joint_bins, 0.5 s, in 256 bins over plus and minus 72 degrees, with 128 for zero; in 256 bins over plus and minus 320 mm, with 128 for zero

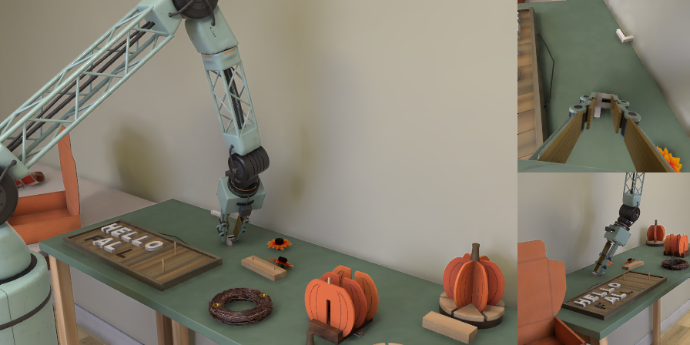R joints 13 49 117 83 34 24, 777 23 36, 25 52 -82, 90 -43 0, 31. Torso joints 222. Camera -455 -1296 760, 69 67 -28, 69 -73 -3

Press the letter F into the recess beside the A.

127 123 128 117 127 135 31 128
